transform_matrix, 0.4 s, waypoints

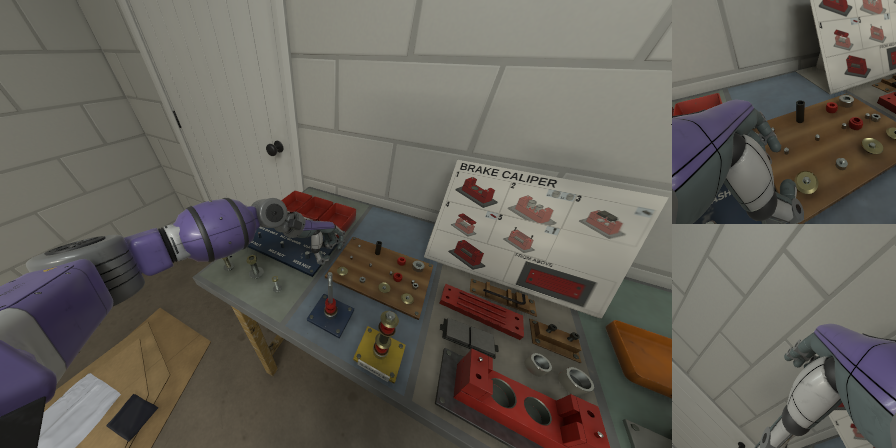R 459 -226 468, 37 92 -9, 91 -35 21, 96, tips 15 -12 123, 21 106 124, 4 106 125, -13 107 122. L 549 173 60, -15 -48 -87, -94 33 -2, 23, tips 17 -20 107, 16 -73 108, 6 -43 74, -10 -40 66. Base. Camera 141 28 523, 74 26 -63, 33 -94 0
right matrix: -0.166 0.914 0.371 0.459 0.163 -0.346 0.924 -0.226 0.973 0.214 -0.092 0.468; gripper: 0.096; thumb: 0.015 -0.012 0.123; index: 0.021 0.106 0.124; middle: 0.004 0.106 0.125; ring: -0.013 0.107 0.122
left matrix: -0.298 -0.943 -0.147 0.549 -0.813 0.332 -0.478 0.173 0.499 -0.023 -0.866 0.060; gripper: 0.023; thumb: 0.017 -0.020 0.107; index: 0.016 -0.073 0.108; middle: 0.006 -0.043 0.074; ring: -0.010 -0.040 0.066
base: 0.000 0.000 0.000

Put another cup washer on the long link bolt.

left matrix: -0.298 -0.943 -0.147 0.539 -0.814 0.331 -0.477 0.145 0.499 -0.023 -0.866 0.020; middle: 0.006 -0.043 0.073
